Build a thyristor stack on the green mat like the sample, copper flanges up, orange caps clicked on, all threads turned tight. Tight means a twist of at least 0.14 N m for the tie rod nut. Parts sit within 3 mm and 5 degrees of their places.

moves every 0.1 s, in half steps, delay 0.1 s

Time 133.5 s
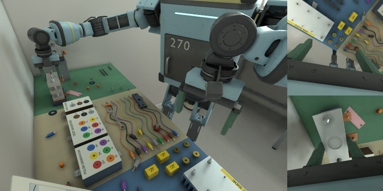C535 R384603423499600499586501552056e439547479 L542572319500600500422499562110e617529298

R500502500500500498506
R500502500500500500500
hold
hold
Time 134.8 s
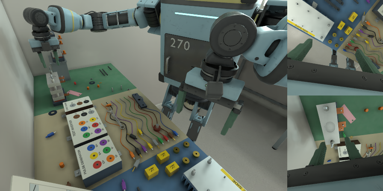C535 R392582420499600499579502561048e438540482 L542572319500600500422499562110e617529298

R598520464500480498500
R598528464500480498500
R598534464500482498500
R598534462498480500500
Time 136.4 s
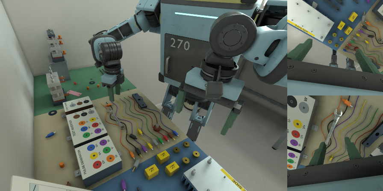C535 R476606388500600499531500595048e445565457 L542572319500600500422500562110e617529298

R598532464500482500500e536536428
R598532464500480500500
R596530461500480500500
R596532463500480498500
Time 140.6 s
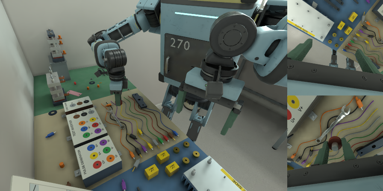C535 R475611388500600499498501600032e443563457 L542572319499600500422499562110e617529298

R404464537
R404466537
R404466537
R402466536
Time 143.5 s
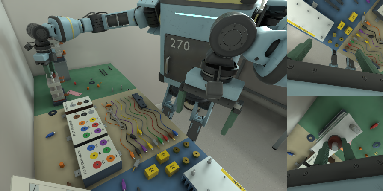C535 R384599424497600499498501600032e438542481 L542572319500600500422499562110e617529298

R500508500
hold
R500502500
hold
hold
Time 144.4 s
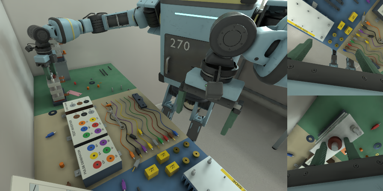C535 R384601424497600499498501600044e438542481 L542572319500600500422499562110e617529298

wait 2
R500478500
R500454498
R502436490
R505434478
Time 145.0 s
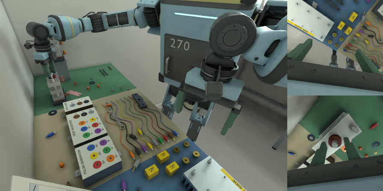C535 R384596424497600499498501600044e438541481 L542572319500600500422499562110e617529298

R510448455e491488467
R515472432e489496448
R516494415500506500500
R517514410500514500508
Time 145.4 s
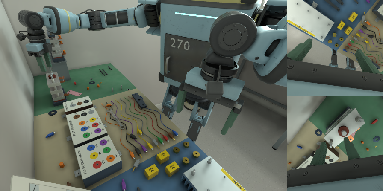C535 R386585414497600499498501600044e436538474 L542572319499600500422499562110e617529298

R516532417500524500500
R515550432500532498500
R511566449500536498500
R508578465500536498500
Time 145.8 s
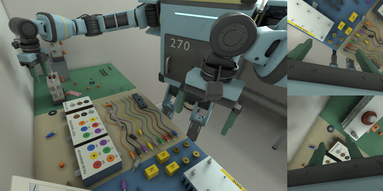C535 R389591397498600499515501599052e436543459 L542572319500600500422499562110e617529298

R504584480500536500500
R502586490498534500500
R500588498498526500500
R500588500500516500500
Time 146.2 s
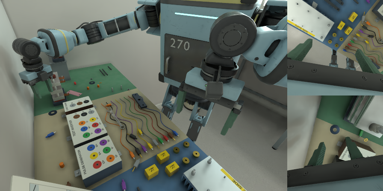C535 R390609391500600500541500591052e438551452 L542572319500600500422499562110e617529298

R500570500500508500500
R500546500
R500522500
hold
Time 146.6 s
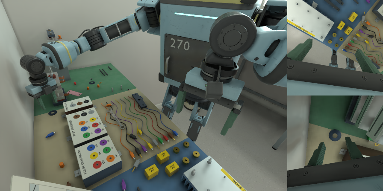C535 R390624391500600500548500588052e441557448 L542572319500600500422499562110e617529298

hold
hold
R500514500e501498496
R500530500
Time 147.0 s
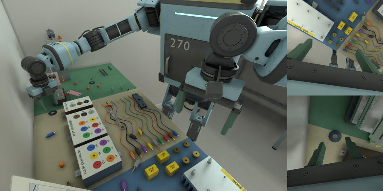C535 R390626391500600499548501588052e441557448 L542572319499600500422499562110e617529298

R500542500
R500544500
R498532500
R500518500
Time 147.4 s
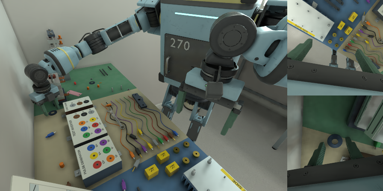C535 R390634391500600500548500588052e443559445 L542572319500600500422499562110e617529298

R500510500
hold
hold
R500504500500500500500
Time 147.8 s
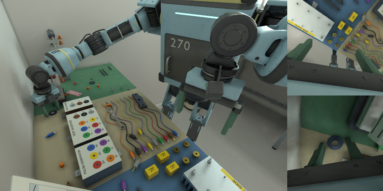C535 R390636391500600499548501588052e443560443 L542572319499600500422499562110e617529298

R500504502500500500460
R500504502500500500460
R500504500500500500460
R500504500500500500490
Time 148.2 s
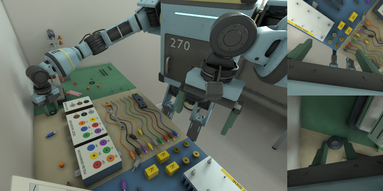C535 R390636391500600499548501588038e443560444 L542572319500600500422499562110e617529298

R500504500500500500490
R500504500500500500490
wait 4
R500482500
R500458500
R500428500
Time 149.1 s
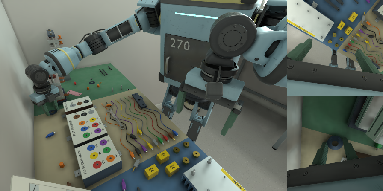C535 R390633391500600499548501588038e443560445 L542572319500600500422499562110e617529298

R500412500500504500500
R500402500500512500500
R500402500500520498500e484460519
R499402504500522498500e485458515
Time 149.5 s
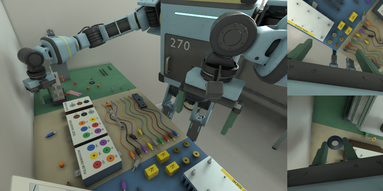C535 R390613391499600499553502585038e439554451 L542572319499600500422499562110e617529298

R498404510500522498500e487462514
R491412521500522500500
R484426535500522500500
R476444556500522500500
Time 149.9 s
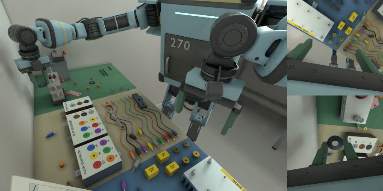C535 R389593395499600499567501574038e437545456 L542572319500600500422499562110e617529298

R468464573500522498500
R464484582500522498500
R461498586500524500500
R464512582500522500500
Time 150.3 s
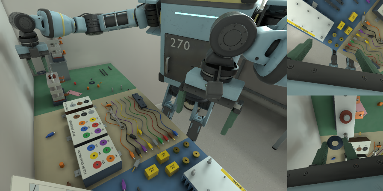C535 R382586411500600499578501562038e436541465 L542572319499600500422499562110e617529298

R469520569502518500500
R481524543502512500500
R492524519
R497516505500502502500
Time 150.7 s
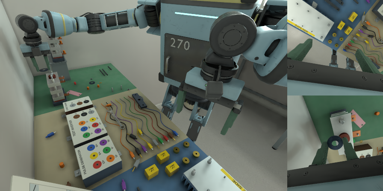C535 R377591423500600499585500552038e436541472 L542572319499600500422499562110e617529298

hold
R500500500500500500500
hold
R504500501
R518502500
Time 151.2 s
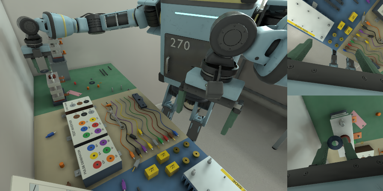C535 R376592424499600499585501552038e437542473 L542572319499600500422499562110e617529298

R533506501
R535508501e505494532
R528504502
R516502501
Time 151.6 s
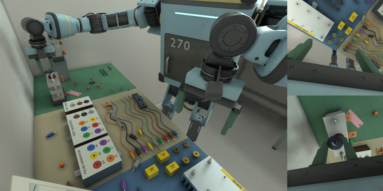C535 R382593424499600499585501552038e438542478 L542572319499600500422499562110e617529298

R504506499
R500510500
R500514500
R500516500
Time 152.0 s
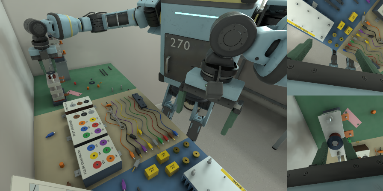C535 R384594424499600499585501552038e438542480 L542572319500600500422499562110e617529298

R500518500
R500516500
R500510500
R500506500
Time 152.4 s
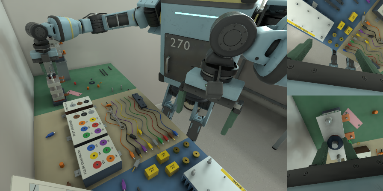C535 R384598424499600499585501552038e438543480 L542572319500600500422499562110e617529298

R500504500
hold
hold
R500504500500500500510
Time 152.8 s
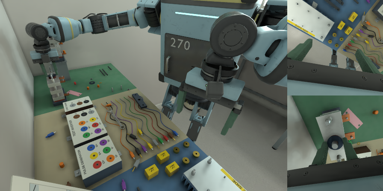C535 R384598424499600499585501552038e438543479 L542572319499600500422499562110e617529299

hold
hold
hold
hold
hold
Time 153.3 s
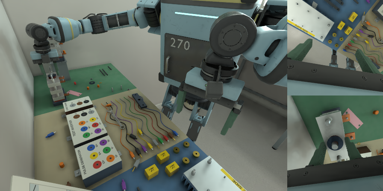C535 R384599424499600499585501552048e438543480 L542572319499600500422499562110e617529298

R500478500
R502456502500500500504
R506444509
R514452521
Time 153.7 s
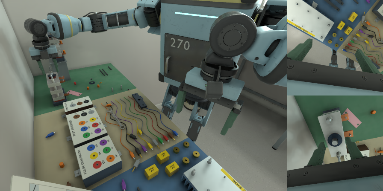C535 R384592424499600499585501552052e438541480 L542572319500600500422499562110e617529298

R527476538
R536506553
R542532562
R545552567
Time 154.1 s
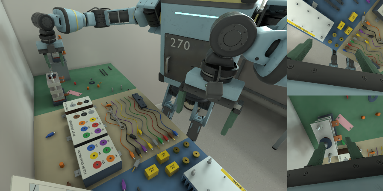C535 R390590433499600499585501552052e440537490 L542572319500600500422499562110e617529298

R545560569
R547562569
R547562567
R545562567
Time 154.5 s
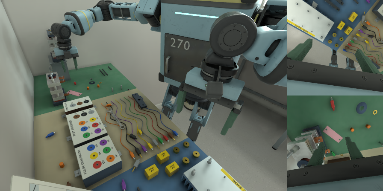C535 R401603448499600499585501552052e447527505 L542572319499600500422499562110e617529298

R545564569
R545562567
R545560565
R540556560
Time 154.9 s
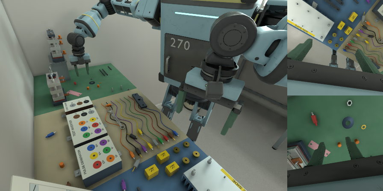C535 R411617463499600499585501552052e451518511 L542572319499600500422499562110e617529298

R531542547
R520528531
R511514515
hold
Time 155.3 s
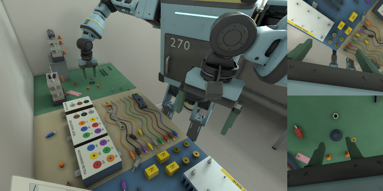C535 R417625472499600499585501552052e453514512 L542572319499600500422499562110e617529298

hold
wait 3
R498500500
hold
hold
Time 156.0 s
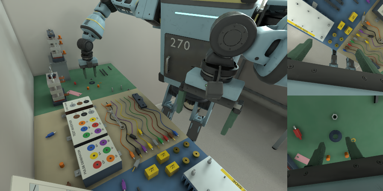C535 R417625472499600499585501552052e453514512 L542572319500600500422499562110e617529298

hold
R500516500
R502534500
R502544500500500498500
R500542502
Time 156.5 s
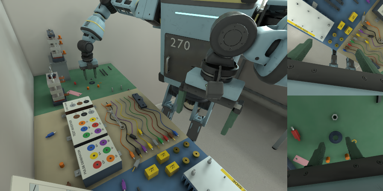C535 R417629472500600499585501552052e452517511 L542572319499600500422499562110e617529298

R500532500
R500520500
hold
hold
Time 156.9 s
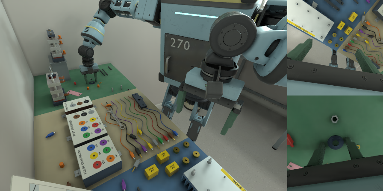C535 R417636472500600499585500552052e450522510 L542572319499600500422499562110e617529298

hold
R500504502500500500460
R500504502500500500460
R500504502500500500460
R500504500500500500462
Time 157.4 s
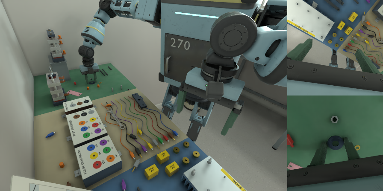C535 R417636472499600499585501552038e450522510 L542572319499600500422499562110e617529298

hold
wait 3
R497484495
R491462486
R478440467
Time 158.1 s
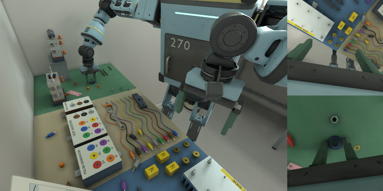C535 R417635472500600499585501552037e450521510 L542572319500600500422499562110e617529298

R468430450
R458428440
R455430435
R457434435
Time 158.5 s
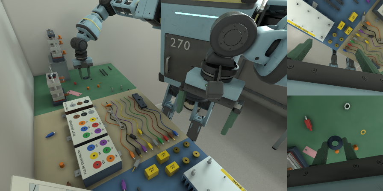C535 R410620462499600499585501552037e451520510 L542572319499600500422499562110e617529298

R455432435
R455432435
R454434437
R453436435e474544449
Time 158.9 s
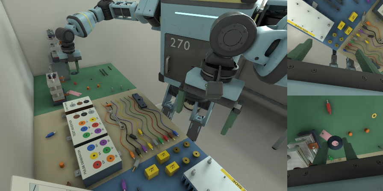C535 R400605448500600499585501552037e447527505 L542572319500600500422499562110e617529298

R457440435e470538438
R462450441
R467468452
R478492471
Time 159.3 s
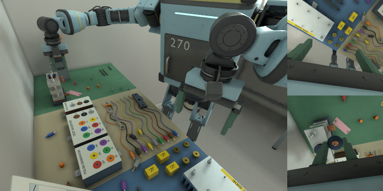C535 R391592435500600499585501552037e441536493 L542572319500600500422500562110e617529298

R490510488
R497512497500500500500
hold
hold
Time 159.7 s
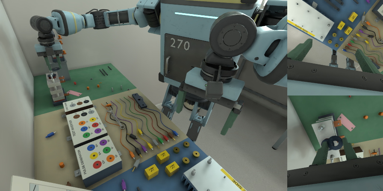C535 R387592431500600499585501552037e440538488 L542572319500600500422499562110e617529298

hold
R491504484
R484506470
R482506468
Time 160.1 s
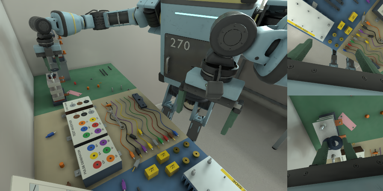C535 R386593428500600499585501552037e439539486 L542572319499600500422499562110e617529298

R487504475
R493504486
R497504495
R500512502
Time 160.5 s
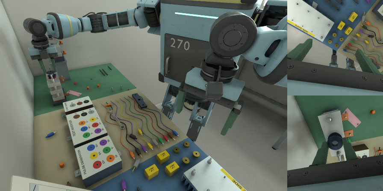C535 R384594424500600499585501552037e438542480 L542572319500600500422499562110e617529298

R500520500
R500520500
R500514500
hold
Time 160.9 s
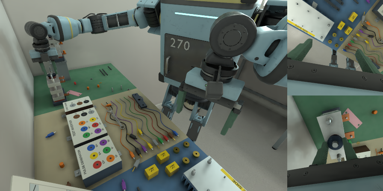C535 R384597424500600499585501552037e438543479 L542572319500600500422499562110e617529298

hold
hold
R500504500500500500511
hold
hold
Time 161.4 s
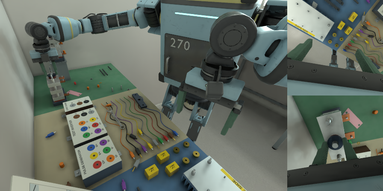C535 R384597424499600499585501552038e438543480 L542572319499600500422499562110e617529298

hold
hold
hold
hold
R502482498500496500500
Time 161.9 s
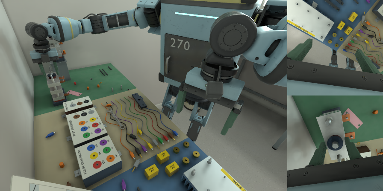C535 R384598424500600499585501552048e438543479 L542572319499600500422499562110e617529298

R505464497500490500503
R514458493500480500500
R525462489500468500500
R532470484500464500500
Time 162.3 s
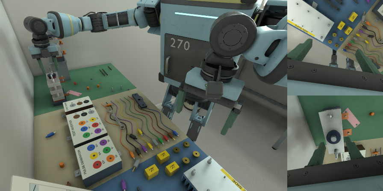C535 R386591423499600499579501561051e438541480 L542572319499600500422499562110e617529298

R537478481500462500500
R541484478500462500500
R543488479500464498500
R543490479500462498500
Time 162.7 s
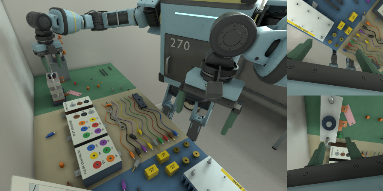C535 R394586418499600499558501581051e438540482 L542572319500600500422499562110e617529298

R543492479500462500500e499492504
R543494479500464500500
R543496479500462500500
R543498479500462500500
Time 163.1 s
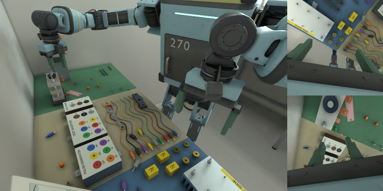C535 R404584414499600499533501594051e438539483 L542572319500600500422499562110e617529298

R544496477500462500500
R544496477500462498500
R543496479500462498500
R543496479500464500500
